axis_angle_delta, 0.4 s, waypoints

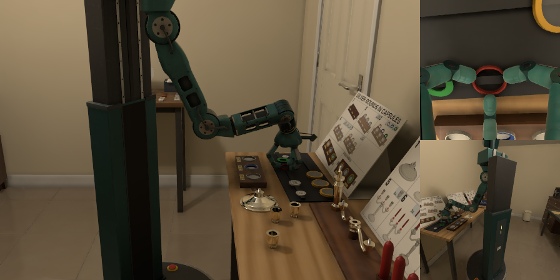R 372 332 15, 0 0 -100, 6 -100 0, 39, tips 0 -28 136, 24 14 136, -24 14 136. Base. Camera 968 -994 602, -55 77 -32, 81 58 0

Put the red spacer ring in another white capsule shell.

position: -1.6 -0.2 2.3; gripper: 2.4; thumb: 0.0 0.2 -0.1; index: -0.5 -0.3 -0.2; middle: 0.5 -0.3 -0.2
base: 0.0 0.0 0.0
